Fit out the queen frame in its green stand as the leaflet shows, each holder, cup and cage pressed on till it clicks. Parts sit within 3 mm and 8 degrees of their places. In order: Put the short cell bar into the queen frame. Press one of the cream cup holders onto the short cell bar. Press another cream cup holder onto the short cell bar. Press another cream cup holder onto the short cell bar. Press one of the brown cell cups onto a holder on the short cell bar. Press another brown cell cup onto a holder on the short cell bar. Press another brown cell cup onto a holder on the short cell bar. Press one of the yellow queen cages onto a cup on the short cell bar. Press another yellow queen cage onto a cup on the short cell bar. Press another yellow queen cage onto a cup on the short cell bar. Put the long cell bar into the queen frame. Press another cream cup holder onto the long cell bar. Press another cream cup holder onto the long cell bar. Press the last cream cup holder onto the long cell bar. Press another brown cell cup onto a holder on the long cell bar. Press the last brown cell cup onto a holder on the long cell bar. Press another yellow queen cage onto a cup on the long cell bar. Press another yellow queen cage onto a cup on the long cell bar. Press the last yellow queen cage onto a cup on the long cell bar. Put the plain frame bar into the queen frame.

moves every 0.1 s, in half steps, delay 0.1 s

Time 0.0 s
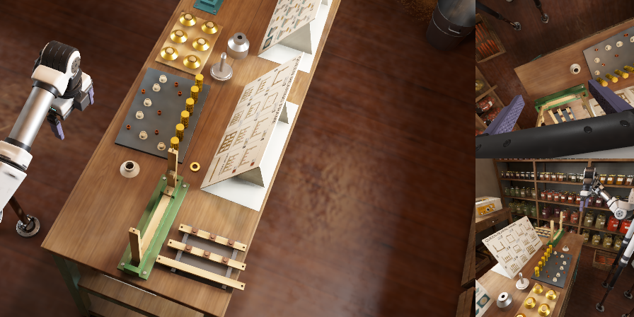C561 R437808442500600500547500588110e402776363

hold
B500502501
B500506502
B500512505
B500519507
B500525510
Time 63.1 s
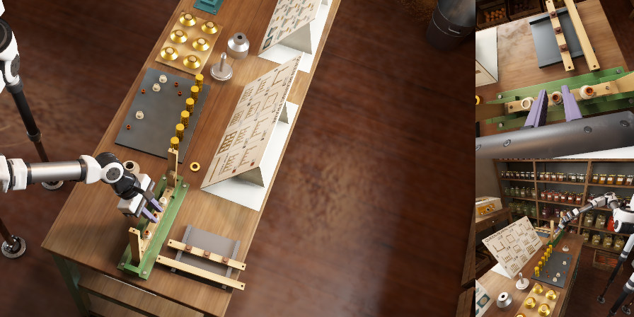C561 R489877410554582481466501406025e376796400

R464472513
R456464519
R457466521e454484510
R474480527e470510500
R494492536e496520494
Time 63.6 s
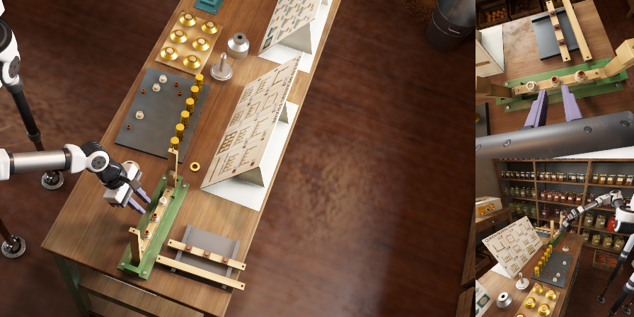C561 R480870415554582481466501406025e367791402

R510500558
R518504584499500502500
R525504606
R529502620e597508495
R528502628e614504505
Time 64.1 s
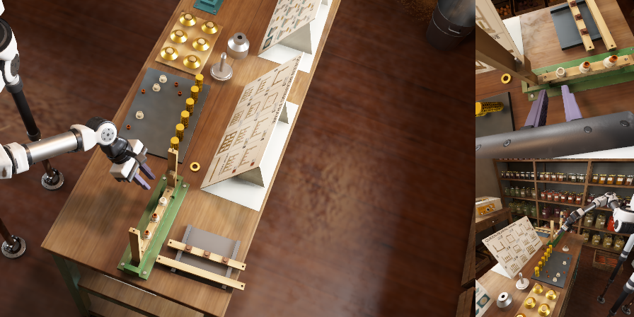C561 R484870439553582481466500406025e382796400

R527502627
R527502627
R528502628
R528502628e638510549
R529504626e635510563
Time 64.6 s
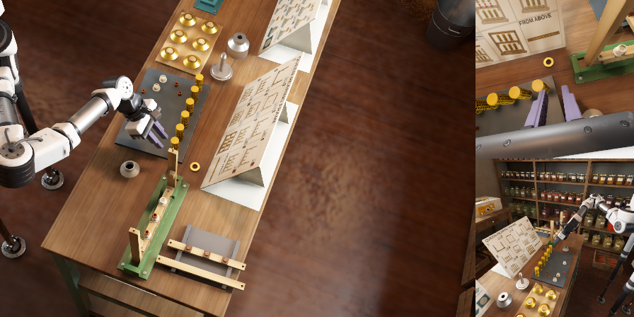C561 R491870472553582481466500406025e417799408

R527506625e627512573
R527510627
R526514623
R524518616
R520518598
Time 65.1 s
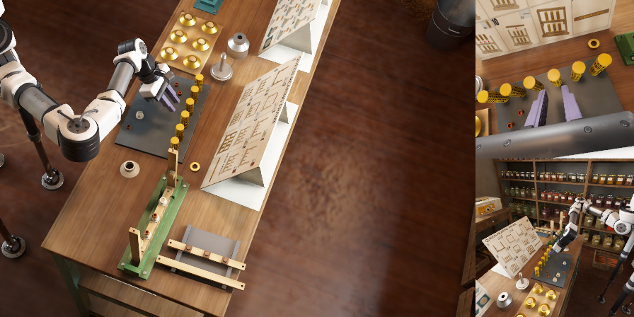C561 R497873502553583480466500406025e443803426

R516514577503498499500
R513512555
R509512541
R508526539
R509540541
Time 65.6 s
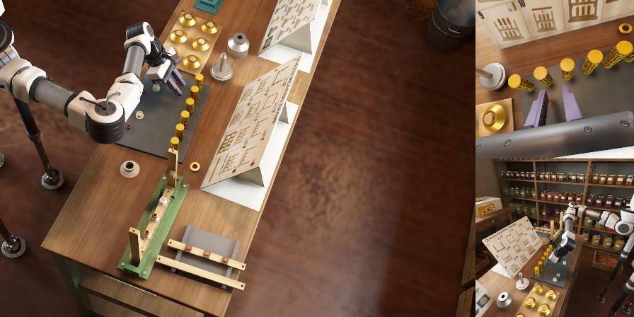C561 R501878520553583482466501406025e457809444

R507542530
R502532511
R499518502
hold
R500502500
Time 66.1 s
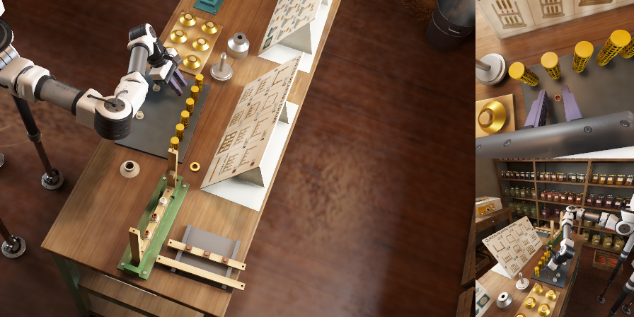C561 R501885524553583482467501406025e460814448

hold
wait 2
R501514498e501500503
R499528497
R499528497
R500520500
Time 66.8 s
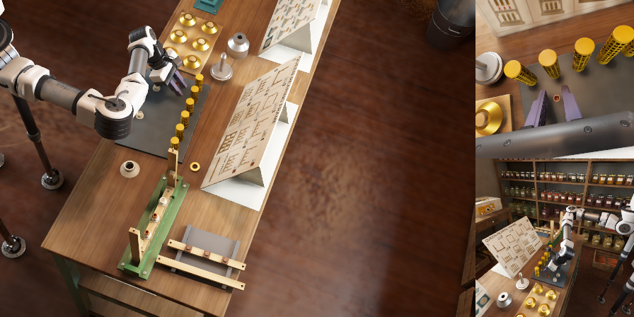C561 R501889524553583482467501406025e460815449

R500510500
hold
hold
R500500500500502500475
hold
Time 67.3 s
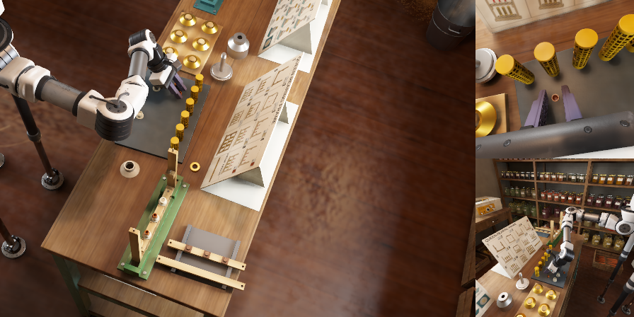C561 R501891524553583482467501406025e460816449

hold
hold
hold
hold
hold
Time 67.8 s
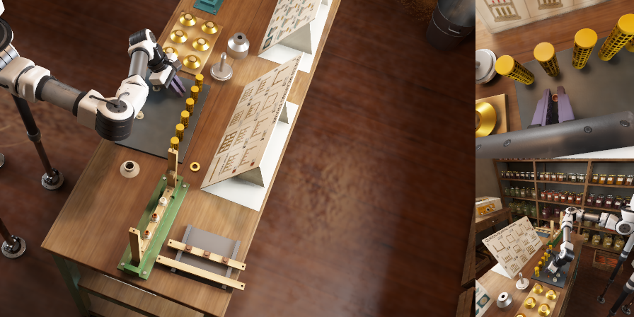C561 R501891524553583481466501406011e460816449

hold
R500478500
R501458498
R498456493
R497466484
R491480463
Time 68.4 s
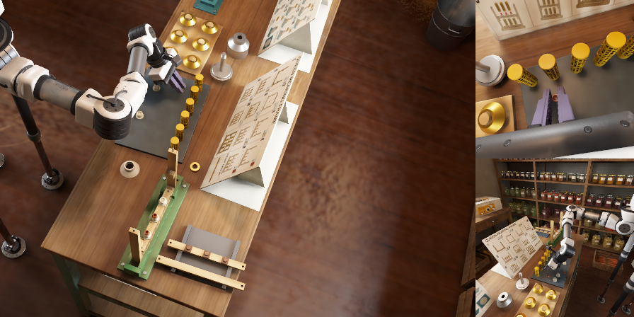C561 R501883522553583481466501406011e459812446

R486488440498500499500
R477488412
R469484392
R465484380e408466399
R463484378e394464403
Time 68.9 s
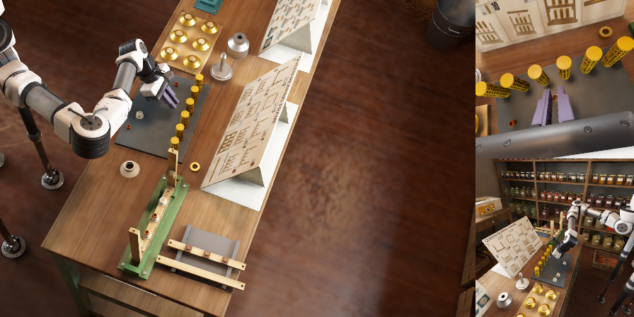C561 R495879498554582481466501406011e443806425

R464484376e381466409
R464484376e373468421
R464484376e364468433
R466484375e356468445
R473484375
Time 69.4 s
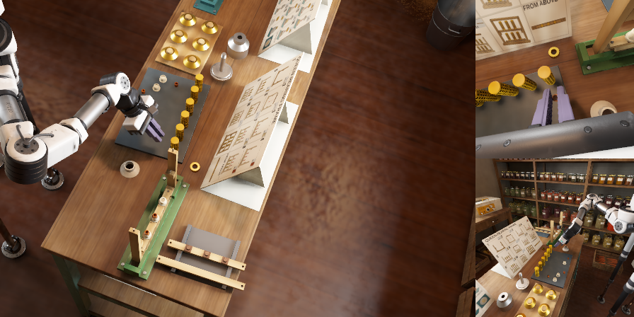C561 R486875469554582481466501406011e416799408

R478484377
R486484385
R492486400e414476498
R497490423e442478503
R501494441
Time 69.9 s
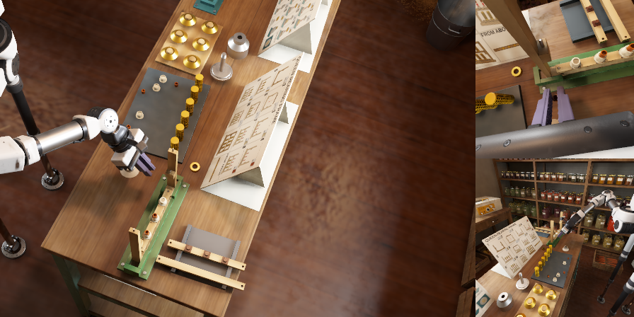C561 R482871439554582481466501406011e384792401

R506496451
R514498454
R534504455
R552510459
R548514470
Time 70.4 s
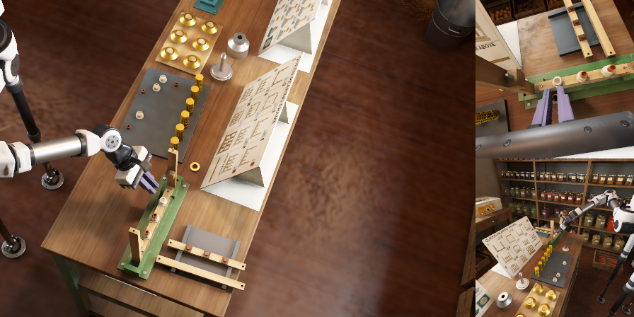C561 R489871426554582481466501406011e381792401

R533512484e528508499
R517506493
hold
hold
hold
R500508500
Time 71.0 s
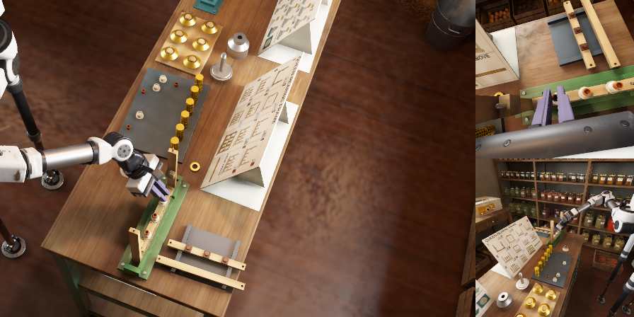C561 R494873423554582481466501406011e385793401

R500516500
R501518498
R501516498
R500514500
R499514502
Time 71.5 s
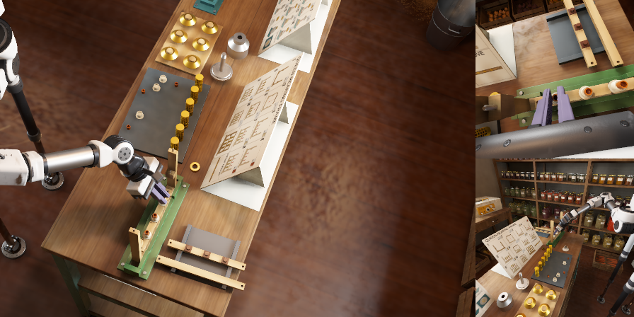C561 R494877423554582481466501406011e385796400

R500516500
R500522500
hold
hold
R500510500
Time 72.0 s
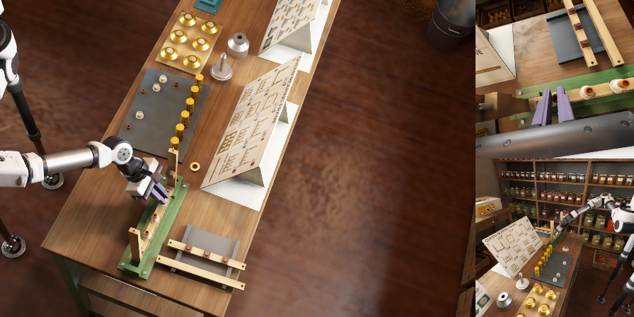C561 R494877423555581480466500406011e385798400

R499502502501500503518
R499500502
hold
R500500500
hold
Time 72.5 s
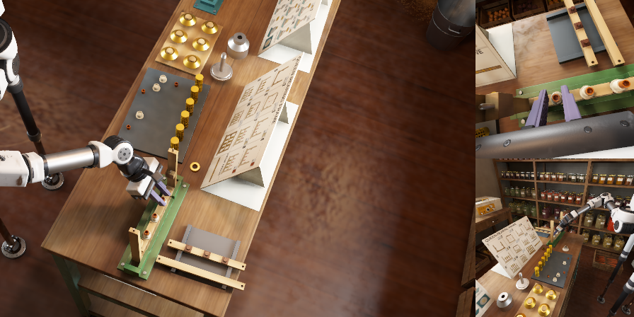C561 R494877423554582481466501406029e385797400

hold
R497498501
R483486507
R466474512e471472505
R457466515e461462508
R458466519500500500507e461464510
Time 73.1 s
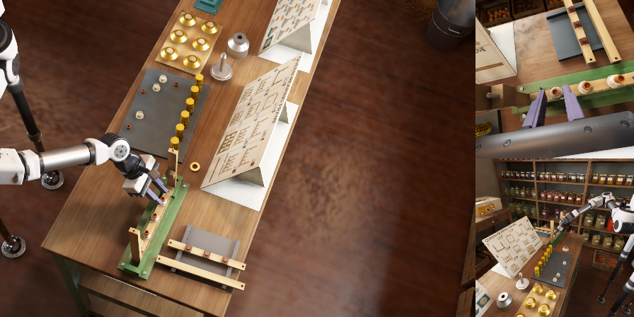C561 R490875424554582481466500406029e382794400

R471476522e473488504
R489486526501498503500e491510497
R501490547501496503500e513524492
R507492566499496502500
R511492573498496499500
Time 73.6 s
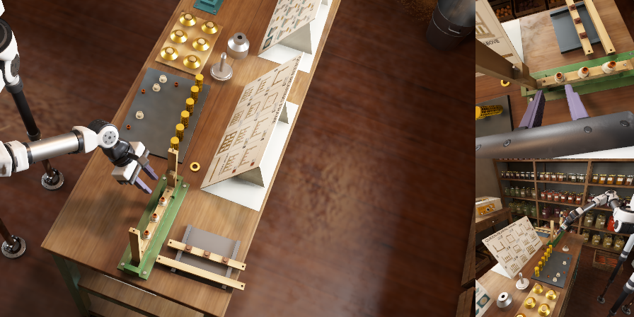C561 R484868434554582482467500405036e380793401

R509494566500496500500
R507494553
R507494547
R511494561500498500500
R518492578500496500500e571494514
